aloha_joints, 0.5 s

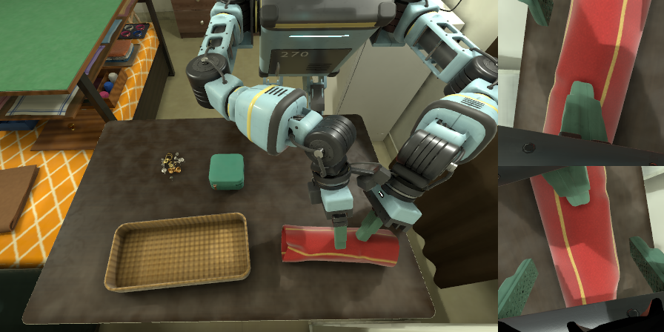R joints 126 11 -83 66 75 -73 -36, 702 -11 95, 38 21 -90, 92 -2 39, 97. L joints 122 20 -82 70 77 -64 -44, 721 55 80, 42 -32 -85, -89 2 -45, 0. Torso joints 256. Base. Camera 887 -181 604, -55 -3 -84, -2 100 -2
[2.135, 0.342, -1.437, 1.221, 1.338, -1.110, -0.769, 0.00, 2.196, 0.193, -1.456, 1.150, 1.317, -1.269, -0.621, 0.88, 0.256, 0.000, 0.000, 0.000]

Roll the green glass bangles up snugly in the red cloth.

[2.132, 0.341, -1.439, 1.218, 1.338, -1.110, -0.770, 0.00, 2.187, 0.167, -1.462, 1.110, 1.312, -1.265, -0.634, 0.95, 0.255, 0.000, 0.000, 0.000]
